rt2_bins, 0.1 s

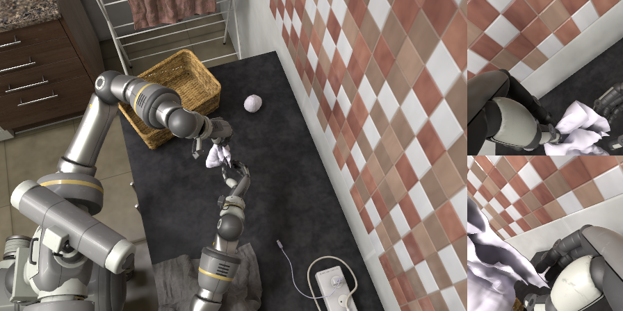R 725 235 231, -40 90 -19, 91 41 0, 24, tips 13 21 104, 18 57 105, 3 58 105, -11 58 102, -23 60 92. L 709 259 343, -1 0 -100, -95 -30 0, 0, tips 12 -33 106, 15 -43 106, 4 -41 106, -11 -38 102, -23 -40 92. Camera 708 -334 1529, 2 42 -91, 99 -10 -2

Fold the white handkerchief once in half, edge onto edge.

0 128 128 128 128 128 128 179 128 128 128 128 128 128 128 128 128 128 128 128 128 128 128 128 128 128 128 128 128 254 128 128 128 128 128 128 128 128 128 128 128 128 128 128 128
